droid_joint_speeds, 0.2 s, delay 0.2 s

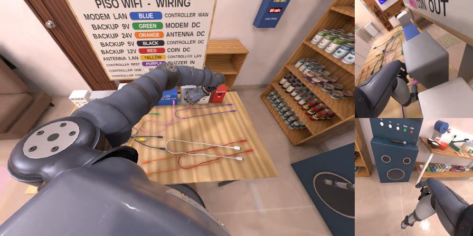R joints 95 78 -113 128 -138 92 -34, 451 -421 162, 34 3 -94, 10 -100 0, 72, tips 15 -12 123, 15 106 124, 6 43 74, -10 40 66, -21 39 60. L joints 82 12 -115 43 -94 99 -13, 617 258 55, 13 11 -99, 66 -75 0, 11, tips 15 -29 106, 17 -66 108, 7 -44 68, -10 -40 58, -22 -40 53. Torso joints 722. Base. Head 33 54. Camera 112 40 623, 49 32 -81, 55 -83 0

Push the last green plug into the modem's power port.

[0.00, 0.00, 0.00, -0.01, 0.00, 0.00, 0.00, 0.25, 0.000, 0.000, 0.000, 0.000, 0.000, 0.000, 0.000, 0.000, 0.000, 0.000, 0.000, 0.000, 0.000, 0.000, 0.000, 0.18, 0.28, 0.08, 0.95, 0.12, 0.17, 0.64, 0.88, 0.000, 0.000, 0.000, 0.002, 0.006, 0.000, 0.002, 0.002, 0.006, 0.001, 0.001, 0.008, 0.003, 0.002, 0.011, 0.000, 0.000, 0.000, 0.00, 0.00, 0.00]
